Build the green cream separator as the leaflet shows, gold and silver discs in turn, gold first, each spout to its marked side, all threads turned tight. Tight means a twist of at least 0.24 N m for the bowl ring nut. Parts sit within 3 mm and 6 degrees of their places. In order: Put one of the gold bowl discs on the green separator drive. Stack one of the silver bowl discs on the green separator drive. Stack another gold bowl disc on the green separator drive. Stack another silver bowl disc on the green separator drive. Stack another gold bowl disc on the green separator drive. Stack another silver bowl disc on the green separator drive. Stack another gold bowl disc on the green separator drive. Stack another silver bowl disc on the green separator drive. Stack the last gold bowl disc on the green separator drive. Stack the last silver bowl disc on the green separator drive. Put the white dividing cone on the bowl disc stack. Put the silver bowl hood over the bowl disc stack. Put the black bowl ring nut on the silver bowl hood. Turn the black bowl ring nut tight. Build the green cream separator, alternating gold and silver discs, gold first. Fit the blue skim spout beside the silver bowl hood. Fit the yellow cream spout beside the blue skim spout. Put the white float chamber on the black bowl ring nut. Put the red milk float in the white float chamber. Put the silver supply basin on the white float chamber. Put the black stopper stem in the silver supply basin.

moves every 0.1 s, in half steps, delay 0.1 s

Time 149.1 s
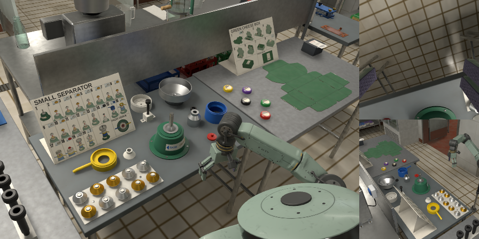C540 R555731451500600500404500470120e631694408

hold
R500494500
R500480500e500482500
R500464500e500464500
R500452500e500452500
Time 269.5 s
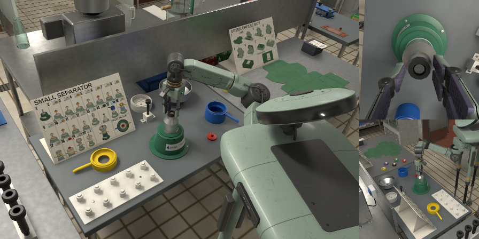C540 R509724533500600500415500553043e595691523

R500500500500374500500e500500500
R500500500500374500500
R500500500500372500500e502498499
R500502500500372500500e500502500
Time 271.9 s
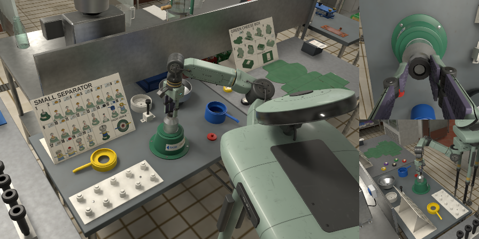C540 R509724533500600500444500583033e597682519

R501500502500628500500e498500501
R501500502499628498500e498500501
R503500501499628498500e499496498
R503500501500630500500e499506503
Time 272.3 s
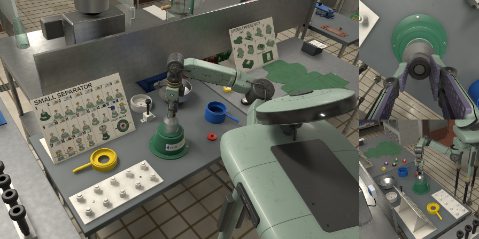C540 R509724533500600500530500595033e596682519

R503500501500628500500e499496498
R503500501500626500500e501502502
R503500501500626500500e502498499
R502500499500628500500e499506503
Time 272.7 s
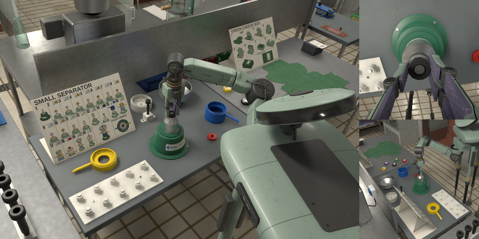C540 R509724533500600500594500535033e597682519

R502500499500626500500e501496497
R502500499500626500500e500500500
R502500499500626500500e501502502
R502500499500622500500e501506504
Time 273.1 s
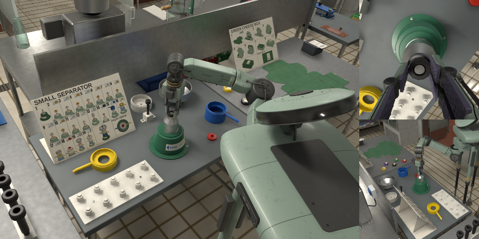C540 R509725533500600500586500450033e597682518

R502500499500578500500
R502500499500534500500
hold
hold
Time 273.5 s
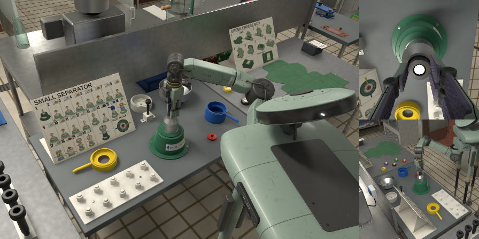C540 R509725533500600500554500416033e596682519

R500500500500498500510
hold
hold
hold
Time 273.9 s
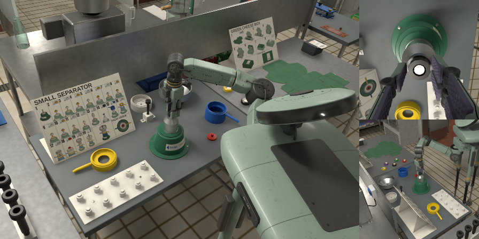C540 R509725533500600500555500416042e596682519

R500500500500492500500
R500500500500450500500
R499500498500404500500
R499500498500376500500e493544520
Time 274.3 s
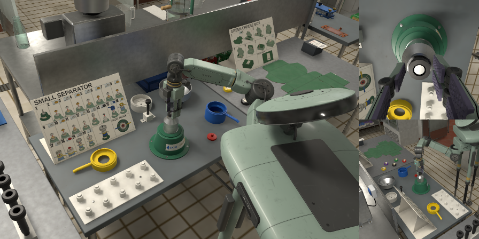C540 R509724533500600500572500430043e596683519

R500500500500372500500
R500500500500372500500e494528511
R500500500500374500500e497508503
R500500500500374500500
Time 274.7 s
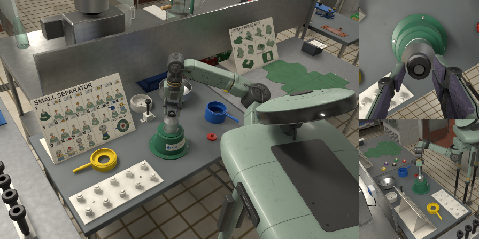C540 R509725533499600500599500512043e595691522

R500500500499372498500e500500500
R500502500500372500500
R500500500500372500500e505492496
R500500500500372500500
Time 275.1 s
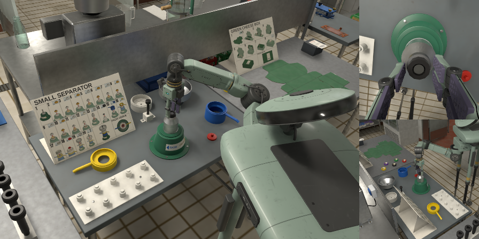C540 R509725533500600500552500585043e594692523

R500500500500374500500e502488495
R500500500500372500500
R503500501500372500500e501494497
R500500500500370500500e500500500
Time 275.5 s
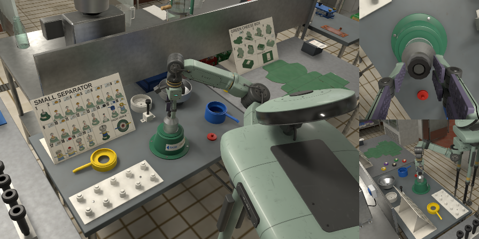C540 R509725533500600500466500594043e595691523

R500500500500374500500e500500500
R499498498500370500500e500500500
R500500500500372500500e500500500
R500500500500374500500e501494497
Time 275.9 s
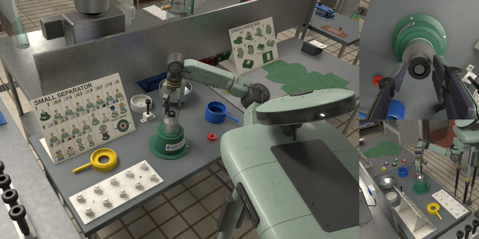C540 R509724533500600500405500532043e595691523

R500500500500374500500
R500500500500372500500e502496499
R500500500500380500479
R501500502500420500500
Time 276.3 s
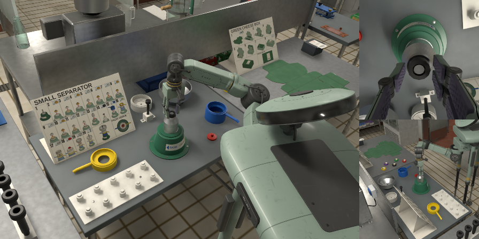C540 R509725533500600500415500447043e594692523

R500500500500468500500
hold
hold
hold
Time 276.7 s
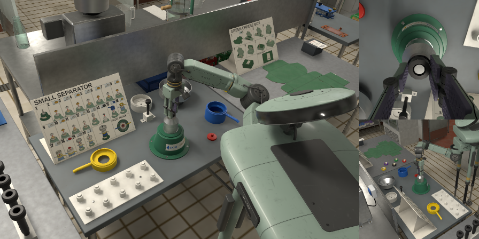C540 R509724533500600500430500428033e594692523

R500500500500508500500
R500500500500550500500e505480492
R500500500500596500500
R500500500500620500500
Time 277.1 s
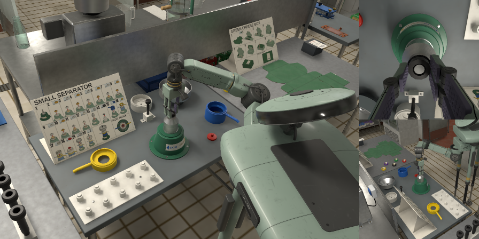C540 R509724533500600500416500446033e595691523

R500500500500626500500
R500500500500628500500
R501500502500628500500e503480490
R501500502500630500500e502488493
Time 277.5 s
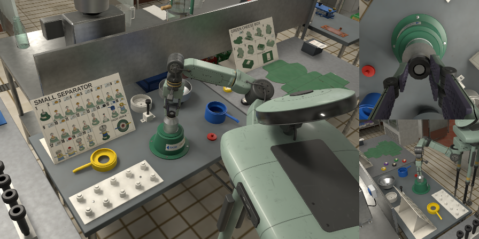C540 R509725533500600500405500531033e596684519

R501500502500626500500e498502501
R501500502500628500500e499496498
R501500502500626500500e498500501
R501500502499626498500e498500501
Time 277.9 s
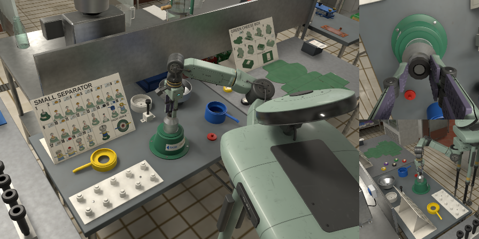C540 R509725533500600500464500593033e597682519

R501500502499628498500e499504503
R501500502500628500500e500500500
R501500502500626500500e500498500
R503500501500630500500e499504503
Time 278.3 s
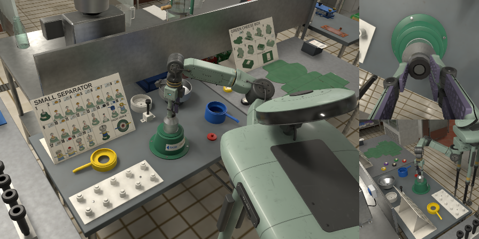C540 R509725533500600500551500586033e597682519

R503500501500626500500e500498500
R503500501500626500500e500502500
R502500499500630500500e499496498
R502500499500628500500e499506503
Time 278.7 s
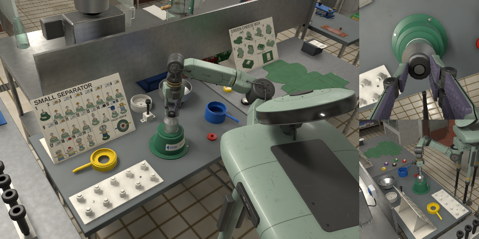C540 R509725533500600500599500515033e597682519

R502500499500628500500e501496497
R502500499498628501500e498502501
R500500500498622501500e499492496
R502500499499578498500
